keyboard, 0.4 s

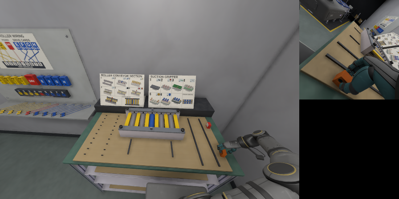R 485 663 315, 0 100 0, -96 0 28, 28, tips 13 20 104, 18 60 105, 3 61 105. Base. Camera 715, 0 60 80, 100 0 0

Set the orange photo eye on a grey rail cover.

> f1 x7 thumb 0 5 0 index -1 -5 0 middle 0 -4 0
